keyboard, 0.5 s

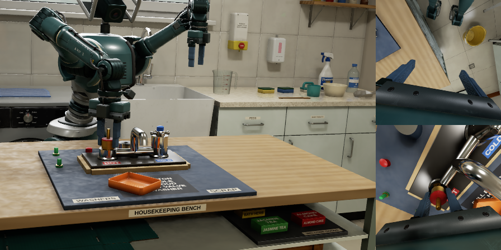R -206 376 1514, 0 100 -1, 92 0 -39, 37. L 42 181 2054, 0 100 0, 31 0 95, 110. Base. Camera 458, 1 20 98, 100 -6 0

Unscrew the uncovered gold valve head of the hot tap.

R> a1 q58 x36
